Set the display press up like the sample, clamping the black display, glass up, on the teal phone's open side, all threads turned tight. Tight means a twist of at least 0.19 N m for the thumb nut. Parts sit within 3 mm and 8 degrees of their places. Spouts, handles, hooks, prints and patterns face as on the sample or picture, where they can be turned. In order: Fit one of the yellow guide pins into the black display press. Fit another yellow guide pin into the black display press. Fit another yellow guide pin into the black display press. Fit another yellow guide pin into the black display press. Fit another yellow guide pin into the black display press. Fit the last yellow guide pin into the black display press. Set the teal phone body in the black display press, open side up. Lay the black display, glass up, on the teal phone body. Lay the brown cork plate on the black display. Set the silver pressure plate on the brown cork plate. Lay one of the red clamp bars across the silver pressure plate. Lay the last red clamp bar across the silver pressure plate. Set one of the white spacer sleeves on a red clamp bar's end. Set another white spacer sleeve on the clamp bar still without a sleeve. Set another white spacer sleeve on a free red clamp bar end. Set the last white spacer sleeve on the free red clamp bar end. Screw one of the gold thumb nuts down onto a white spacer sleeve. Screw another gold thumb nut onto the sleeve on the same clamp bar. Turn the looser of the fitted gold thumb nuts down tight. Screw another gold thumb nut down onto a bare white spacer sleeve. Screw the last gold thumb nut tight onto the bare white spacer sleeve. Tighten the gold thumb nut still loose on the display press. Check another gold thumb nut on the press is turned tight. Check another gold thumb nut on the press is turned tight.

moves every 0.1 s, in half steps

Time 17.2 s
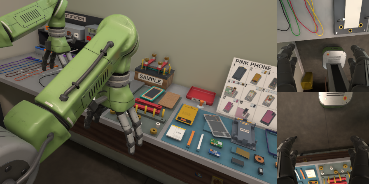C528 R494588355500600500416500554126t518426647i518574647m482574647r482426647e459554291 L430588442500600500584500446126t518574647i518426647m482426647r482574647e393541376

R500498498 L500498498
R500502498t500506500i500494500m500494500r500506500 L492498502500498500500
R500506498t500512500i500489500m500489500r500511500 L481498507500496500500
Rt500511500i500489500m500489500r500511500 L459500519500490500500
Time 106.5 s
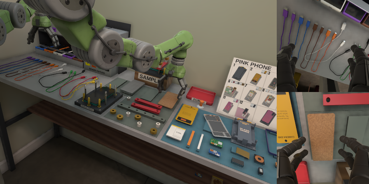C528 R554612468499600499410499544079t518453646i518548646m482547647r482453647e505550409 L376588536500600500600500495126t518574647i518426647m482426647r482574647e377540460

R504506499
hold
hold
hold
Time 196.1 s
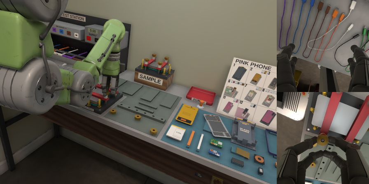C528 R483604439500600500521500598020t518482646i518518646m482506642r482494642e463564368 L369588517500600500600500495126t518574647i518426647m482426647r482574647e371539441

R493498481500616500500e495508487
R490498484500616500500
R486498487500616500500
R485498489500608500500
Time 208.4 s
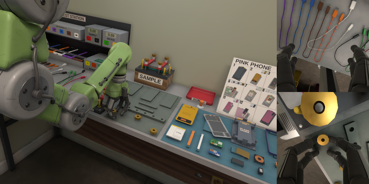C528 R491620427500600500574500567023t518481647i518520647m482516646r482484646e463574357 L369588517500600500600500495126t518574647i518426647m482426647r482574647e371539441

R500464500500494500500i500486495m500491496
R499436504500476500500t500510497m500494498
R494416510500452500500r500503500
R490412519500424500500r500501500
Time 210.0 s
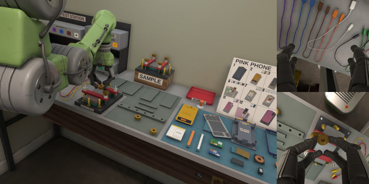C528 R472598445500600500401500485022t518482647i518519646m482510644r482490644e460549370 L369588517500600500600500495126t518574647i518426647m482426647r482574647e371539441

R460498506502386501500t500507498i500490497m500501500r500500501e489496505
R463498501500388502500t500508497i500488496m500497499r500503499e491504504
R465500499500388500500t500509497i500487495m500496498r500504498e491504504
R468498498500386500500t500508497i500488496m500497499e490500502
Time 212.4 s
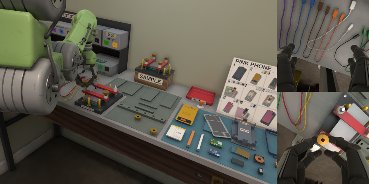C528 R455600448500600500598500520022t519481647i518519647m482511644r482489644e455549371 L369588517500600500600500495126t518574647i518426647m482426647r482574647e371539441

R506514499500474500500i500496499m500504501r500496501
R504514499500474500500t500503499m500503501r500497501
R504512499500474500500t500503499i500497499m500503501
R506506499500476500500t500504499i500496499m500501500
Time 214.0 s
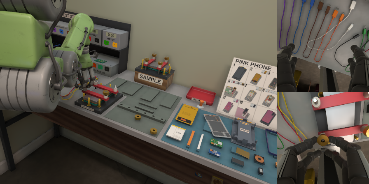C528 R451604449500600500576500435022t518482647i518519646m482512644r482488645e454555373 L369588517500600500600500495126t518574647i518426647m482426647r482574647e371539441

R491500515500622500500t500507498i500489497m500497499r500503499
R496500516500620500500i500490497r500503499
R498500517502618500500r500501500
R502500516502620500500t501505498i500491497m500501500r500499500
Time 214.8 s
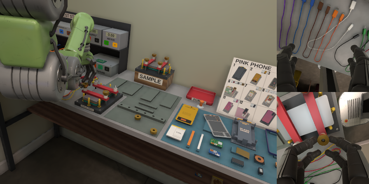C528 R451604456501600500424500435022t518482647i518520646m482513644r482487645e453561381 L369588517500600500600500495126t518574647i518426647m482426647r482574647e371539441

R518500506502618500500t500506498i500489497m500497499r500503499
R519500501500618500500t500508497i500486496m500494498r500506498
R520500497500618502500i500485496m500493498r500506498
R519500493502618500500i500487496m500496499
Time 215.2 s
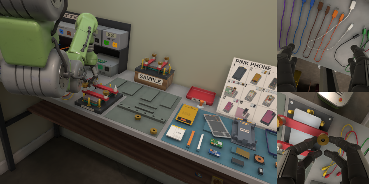C528 R454604457500600500401500515021t519482646i518519646m482508643r482491643e455564383 L369588517500600500600500495126t518574647i518426647m482426647r482574647e371539441

R518500489502618500500t500507498i500489497m500501500r500500501e507504494 Le500502502
R515500486500618500500t500505498i500492497m500504501r500497501
R513500484500620500500t500504499i500494498m500505502r500495502
R510500481500620500500t500503499i500495499m500505502r500494502
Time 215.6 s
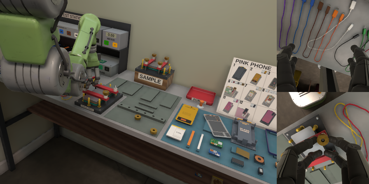C528 R458604455500600500446500584021t518482647i518519646m482510644r482490644e456566382 L369588517500600500600500495126t518574647i518426647m482426647r482574647e371539441

R507500480500620500500t500504499r500496501
R503500479500618500500t500506498i500493498m500499500r500500499
R497500480500618500500i500492498m500498499r500502499
R493500481500620500500t500507498i500491498m500497499r500503499
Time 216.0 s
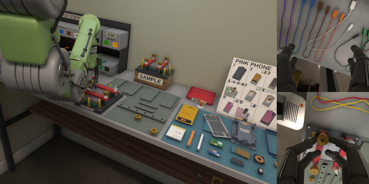C528 R458604451500600500529500596021t518481647i518519646m482512645r482488644e456569379 L369588517500600500600500495126t518574647i518426647m482426647r482574647e371539441

R492500484500612500500t500508497i501491497m500497499r500503499
R493498489500572500500r500503499
Rm500499500r500501500
R500500498t500507498i501493498m500501500r500499501
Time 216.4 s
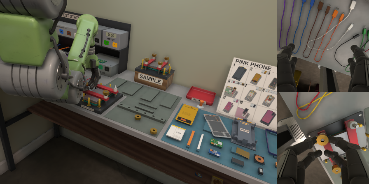C528 R457604449500600500574500568021t518481647i518518647m482509644r482491644e456569377 L369588517500600500600500495126t518574647i518426647m482426647r482574647e371539441

Rt500506498m500502500r500498501
Ri501494498
Rt500504499i500496499
R501498498500496500500t500502500i500498500m500499500r500501500
R502496500500492500500t500499500i500501500m500499500r500501500
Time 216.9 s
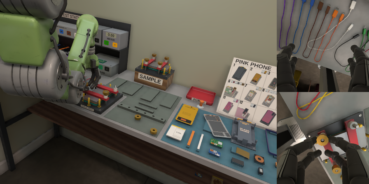C528 R457604449500600500573500569022t518481647i518519647m482511644r482489644e456569377 L369588517500600500600500495126t518574647i518426647m482426647r482574647e371539441

R502496500500492500500t500499500m500501500r500499500
R502498500500484500500t500498499i500502499m500502500r500498500
R505500503500446500500t500498499i500503499m500503500r500496500
R509498510500406500500t500495500i500505500m500508501r500492501
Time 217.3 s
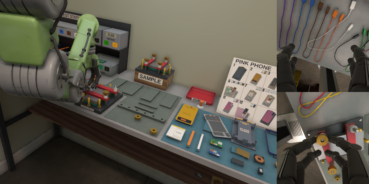C528 R457604450500600500558500581027t518478646i518521646m482512644r482488644e456568378 L369588517500600500600500495126t518574647i518426647m482426647r482574647e371539441

R508498515500386500500t500496500m500510502r500490501
R504498516502380500500t500499500m500509502r500491501
R500498515502380500500i500501500m500506501r500494501
R495498514500382500500m500504501
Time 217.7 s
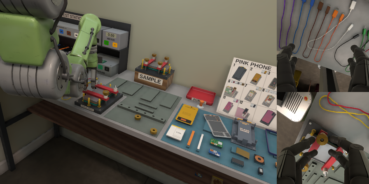C528 R458604453500600500478500598033t518475647i518524647m482522646r482478646e456565380 L369588517500600500600500495126t518574647i518426647m482426647r482574647e371539441

R491498513500382500500r500498501
R488498511500380500500
R486498510500380500500
R485498506500382500500
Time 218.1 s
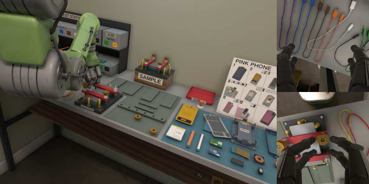C528 R456604456501600499412501547033t518476646i518524646m482524646r482476647e455561382 L369588517500600500600500495126t518574647i518426647m482426647r482574647e371539441

R484498500500382502500
R483498496500382502500
R482500492500380500500
R483498490502380500500
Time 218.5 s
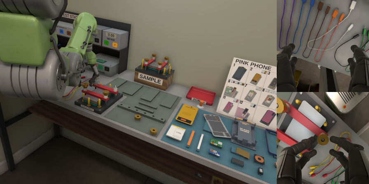C528 R452604457500600500407500464033t518476646i518524646m482524646r482476647e454557381 L369588517500600500600500495126t518574647i518426647m482426647r482574647e371539441

R486498487500382500500
R488498485500382500500
R491500482500382500500
R495500479500382500500
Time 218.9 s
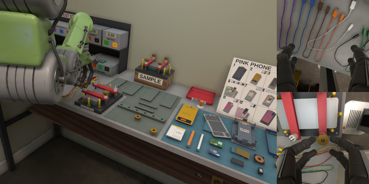C528 R449604454501600500466500406033t518476646i518524646m482524646r482476647e453555378 L369588517500600500600500495126t518574647i518426647m482426647r482574647e371539441

R499498480500380502500
R503498479500380500500
R507498480500380500500
R510498481500380500500
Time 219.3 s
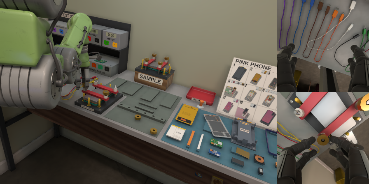C528 R450604450500600500549500413033t518476646i518524646m482524646r482476647e453552374 L369588517500600500600500495126t518574647i518426647m482426647r482574647e371539441

R515498484500382500500
R517500487500382500500
R518500491500380500500
R519498495500380500500e506490500
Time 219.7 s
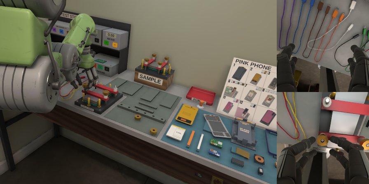C528 R453604448500600500598500481033t518476646i518524646m482524646r482476647e454549371 L369588517500600500600500495126t518574647i518426647m482426647r482574647e371539441

R518498499500380500500e505494505
R517498502500388500500
R513498501500428500500
R505500497500472500500
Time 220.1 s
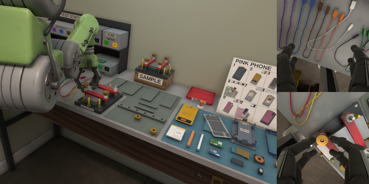C528 R456604449500600500586500551033t518476646i518524646m482524646r482476647e455547371 L369588517500600500600500495126t518574647i518426647m482426647r482574647e371539441

hold
hold
R500498498
hold
R500498498500502500500t500505500i500495500m500495500r500505500
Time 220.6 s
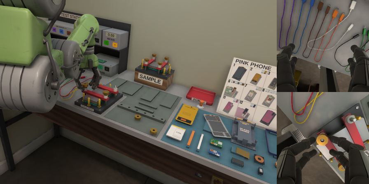C528 R456604449500600500585500553033t518476646i518524646m482524647r482476647e455547371 L369588517500600500600500495126t518574647i518426647m482426647r482574647e371539441

R499498496500506500500
R499498496500510500500m500495500r500505500
R499500496500510500500i500495500m500495500r500505500
R495500497500532500500i500499500m500499500r500501500
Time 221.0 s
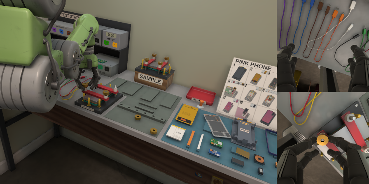C528 R456604448500600500589500546024t518480647i518519647m482518647r482482647e455547371 L369588517500600500600500495126t518574647i518426647m482426647r482574647e371539441

R490500494502574500500t500507498i500491497m500491497r500509497
R484498494502606500500t501513495i500483493m500484493r500516493
R483498498500616500500t501517493i500478490m500479490r500521490
R482498502500618500500m500485493r500515493
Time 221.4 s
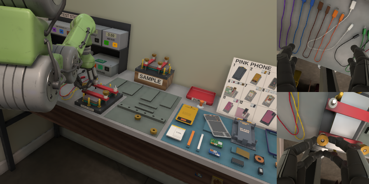C528 R452604448500600500597500475021t518482646i518518646m482506641r482494641e454551371 L369588517500600500600500495126t518574647i518426647m482426647r482574647e371539441

R485498506500616500500t500517494i500477491m500490496r500510496
R486498510502618500500t500516494
R488498511502618500500
R493498512500618500500i500476490
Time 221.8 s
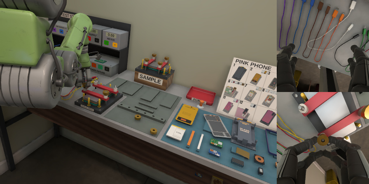C528 R450604450501600500545500411020t518482646i518518646m482506642r482494642e453555374 L369588517500600500600500495126t518574647i518426647m482426647r482574647e371539441

R496498516500618500500
R500498516502616500500
R502498516502616500500
R506498515500616500500
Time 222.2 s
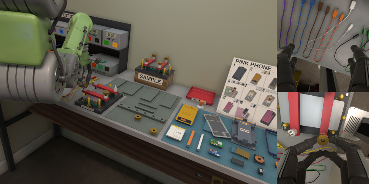C528 R449604454500600500463500407020t518482646i518518646m482506642r482494642e453558378 L369588517500600500600500495126t518574647i518426647m482426647r482574647e371539441

R510498514500616500500
R513498511502616500500
R517498508502618500500
R518498506502618500500
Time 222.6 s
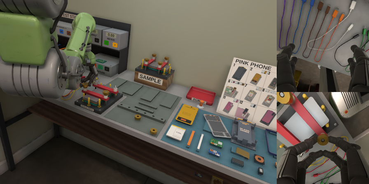C528 R452604457500600500406500465020t519482646i518518646m482506642r482494642e454561382 L369588517500600500600500495126t518574647i518426647m482426647r482574647e371539441

R519498501500618500500
R518498498500616500500
R517498494500616500500
R518498489502618500500
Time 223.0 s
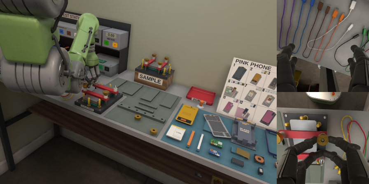C528 R456604456500600500412500547020t519482646i518518646m482506642r482494642e455564383 L369588517500600500600500495126t518574647i518426647m482426647r482574647e371539441

R515498488500616500500e507510496
R513498484500616500500
R510498481500616500500
R505498480500618500500i501477490
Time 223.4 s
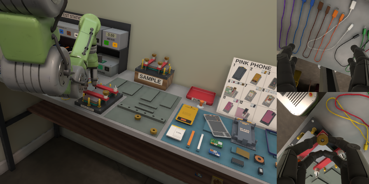C528 R458604453500600500476500597020t519482646i518518646m482506642r482494642e456567381 L369588517500600500600500495126t518574647i518426647m482426647r482574647e371539441

R503498481500618500500
R499498480500618500500i501478490
R495498481500618500500i501478490
R492498484500616500500i501478490
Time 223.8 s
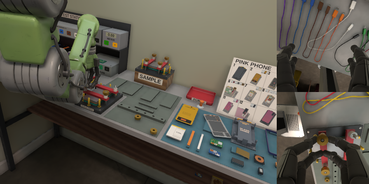C528 R457604450500600500557500582020t519481647i518517646m482506642r482494642e456569378 L369588517500600500600500495126t518574647i518426647m482426647r482574647e371539441

R488498485500616500500t500517493i501478490
R489498488500592500500i502478490
R494498493500548500500i502478490
Ri502478490
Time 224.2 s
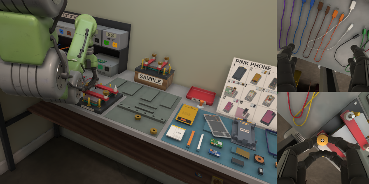C528 R456604448500600500591500542020t518482646i518518646m482506642r482494642e455569376 L369588517500600500600500495126t518574647i518426647m482426647r482574647e371539441

Ri502478490
Ri502478490
R501498498500498500500t500509497i501488496m500495498r500505498
R501498498500494500500t500499500i500499500m500499500r500501500
R501498498502492500500i500501500m500501500r500499500
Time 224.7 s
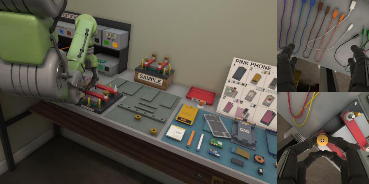C528 R456604448500600499590500544021t518481647i518518646m482506643r482494643e455569376 L369588517500600500600500495126t518574647i518426647m482426647r482574647e371539441

R501500498502490500500t500499500i500502500m500502500r500498500
R504500501500466500500t500499500i500502500m500502500r500498500
R510498506500426500500t500497500i500502500m500503500r500497500
R513498509500396500500t500494500i500505500m500511502r500489502
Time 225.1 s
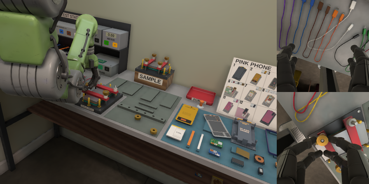C528 R457604449500600500574500567026t518479647i518521647m482509643r482491643e456568377 L369588517500600500600500495126t518574647i518426647m482426647r482574647e371539441

R511498512500386500500t500496500i500503500m500513503r500487503
R507498513500382500500t500499500m500512503r500488503
R504498516500382500500i500501500m500508502r500492502
R500498515500384500500
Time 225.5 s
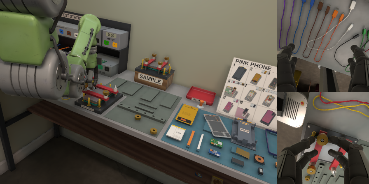C528 R458604453500600500500500600032t518475647i518524647m482522646r482478646e456565379 L369588517500600500600500495126t518574647i518426647m482426647r482574647e371539441

R496498516500384500500
R491498513500382500500
R488498511500384502500
R487498507500384502500
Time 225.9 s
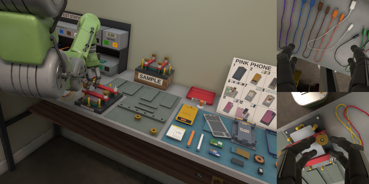C528 R456604456500600500425500567033t518476647i518524647m482523646r482477646e456561381 L369588517500600500600500495126t518574647i518426647m482426647r482574647e371539441

R485498506500384500500
R484500500502384500500
R483498498502382500500
R484498494500382500500
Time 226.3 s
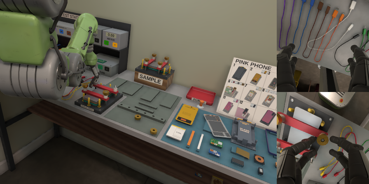C528 R453604457500600500401500489033t518476647i518524647m482523646r482477646e454558381 L369588517500600500600500495126t518574647i518426647m482426647r482574647e371539441

R483498490500384500500
R484500487500384500500
R488500485500384500500
R491498482500382500500
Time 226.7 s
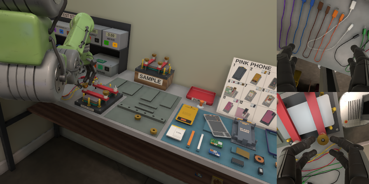C528 R450604455500600500443500418033t518476647i518524647m482523646r482477646e453555379 L369588517500600500600500495126t518574647i518426647m482426647r482574647e371539441

R495498479500384500500
R497498480500384500500
R501498479500384500500
R505498480500382500500
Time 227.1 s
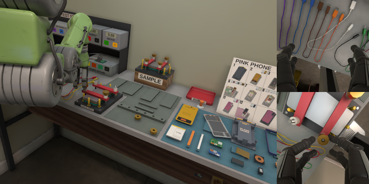C528 R449604451500600500523500403033t518476647i518524647m482523646r482477646e453552375 L369588517500600500600500495126t518574647i518426647m482426647r482574647e371539441

R510500481500382500500
R513500484500382500500
R515498486500384500500
R516498490500384500500
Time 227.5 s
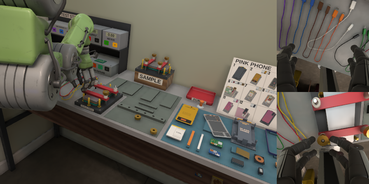C528 R451604448500600500588500453033t518476647i518524647m482523646r482477646e454549371 L369588517500600500600500495126t518574647i518426647m482426647r482574647e371539441

R519498493500384500500e506494499
R519500495500382500500e507502502
R518498499500384500500e506500507
R513498503500408500500e504492507
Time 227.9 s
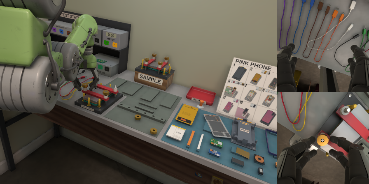C528 R455604448500600500594500534033t518476647i518524647m482523646r482477646e455548371 L369588517500600500600500495126t518574647i518426647m482426647r482574647e371539441

R506498500500452500500e501492506
R501500498
hold
hold
